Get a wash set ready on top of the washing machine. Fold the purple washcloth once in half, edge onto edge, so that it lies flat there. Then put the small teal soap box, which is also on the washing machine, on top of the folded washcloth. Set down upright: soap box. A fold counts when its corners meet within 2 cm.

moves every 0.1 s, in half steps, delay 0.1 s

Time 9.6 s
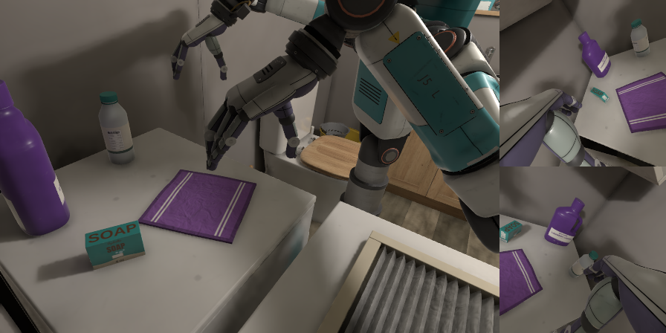C533 R470552431500600500401500485093t515490622i521603619m504605623r487605619l472601598e503512518 L502552340500600500599500515093t515510622i521397619m504395623r487394619l472398598e584556319

hold
R500498500
R502494500
R502488500e500492500 Le506494502
R502484500e502486502
R502480500e502484500 L502500502e512490501
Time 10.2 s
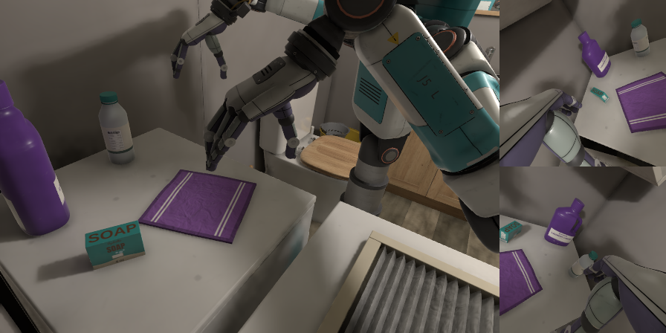C533 R470551431500600500401500485093t515490622i521603619m504605623r487605619l472601598e503511518 L501552340500600500599500515093t515510622i521397619m504395623r487394619l472398598e584556319

R500478502e502482500 Le512490503
R500474500e504476500 Le514486503
R502470500e504472500 Le516484503
R502468500e504468500 Le516482505
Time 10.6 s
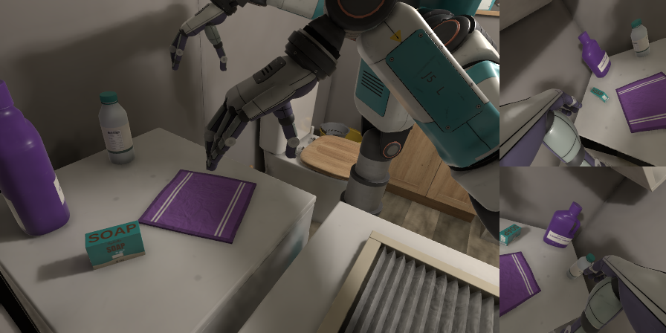C533 R470546431500600500401500485093t515490622i521603619m504605623r487605619l472601598e504507517 L501552340500600500599500515093t515510622i521397619m504395623r487394619l472398598e587553320

R500464500e504464500 Le519480507
R500462502e504464500 Le519480507
R500460502e504462500 Le519480507
R500458500e504460500 Le519478507
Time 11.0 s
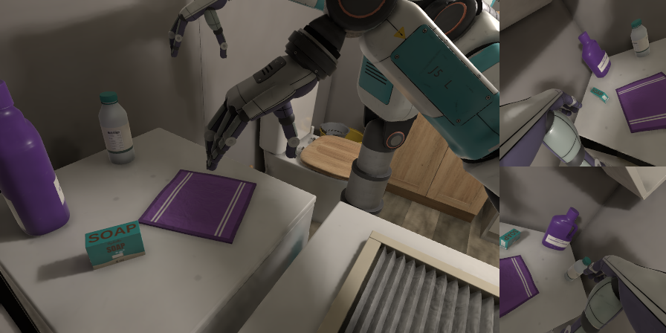C533 R470538431500600500401500485093t515490622i521603619m504605623r487605619l472601598e505499517 L502552340500600500599500515093t515510622i521397619m504395623r487394619l472398598e591549321

R500456500e504458500 Le519476507
R502456500e504458500 Le517478507
R502456500e504460500 Le515480509
R500456500e504460500 Le515478509
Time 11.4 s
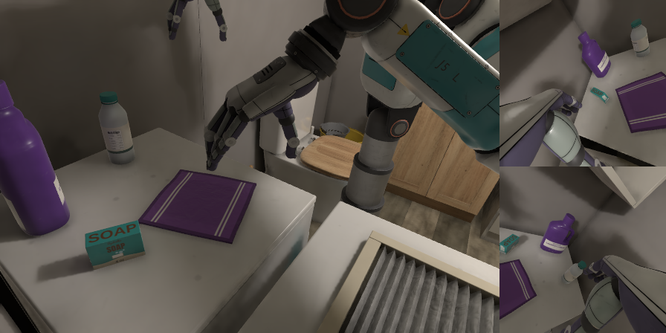C533 R470528431500600500401500485093t515490622i521603619m504605623r487605619l472601598e506490517 L502552340500600500599500515093t515510622i521397619m504395623r487394619l472398598e595543322

R500458500e504460500 Le517476509
R502460502e502460500 Le515476509
R500460502e502460500 Le515476509
R500462500e502460500 Le515476509
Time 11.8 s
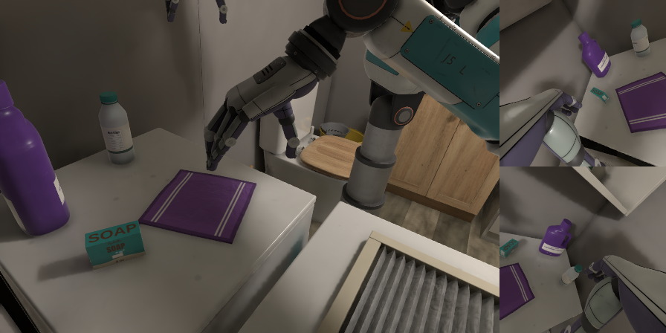C533 R470519431500600500401500485093t515490622i521603619m504605623r487605619l472601598e506481517 L502552340500600500599500515093t515510622i521397619m504395623r487394619l472398598e598538324

R500466500e502464500 Le513478509
R500468500e502470500 Le511482507
R500472502e502474500 L500498500e508484505
R502476500e502478500 Le506486506
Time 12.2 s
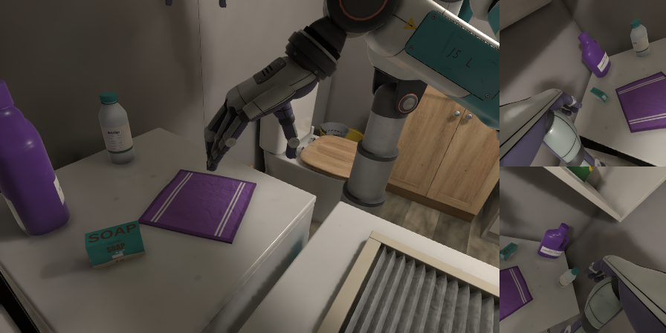C533 R470511431500600500401500485093t515490622i521603619m504605623r487605619l472601598e507473517 L502552340500600500599500515093t515510622i521397619m504395623r487394619l472398598e601533326

R502478500e500480500 Le506488506
R500482500e500486498
R500488502e500492500
R500494502e500496500 L502498500
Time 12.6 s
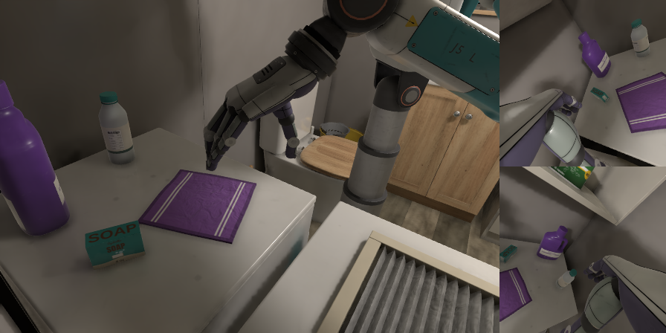C533 R470507431500600500401500485093t515490622i521603619m504605623r487605619l472601598e507469517 L501552340500600500599500515093t515510622i521397619m504395623r487394619l472398598e602531327

Re500498500
R502498500
hold
hold
L492500527500488498500t500499500i500501500m500501500r500501500
